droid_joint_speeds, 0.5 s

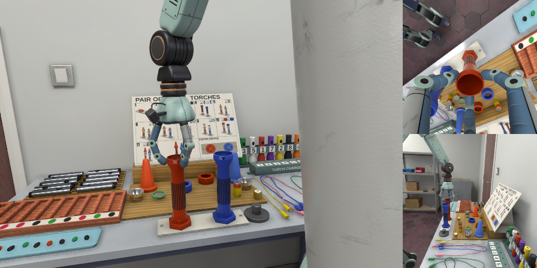R joints -15 22 118 -4 32 8, 395 111 182, 0 0 -100, 99 17 0, 45, tips 0 -30 147, 27 15 146, -27 15 146. Torso joints 272. Base. Camera -134 303 351, 88 -43 -19, -45 -89 -3

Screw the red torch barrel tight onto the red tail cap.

[0.00, 0.00, 0.00, 0.00, 0.01, 0.83, 0.80, 0.000, 0.007, -0.003, -0.012, -0.006, -0.006, 0.012, -0.007, -0.008, 0.000, 0.000, 0.000, 0.000]
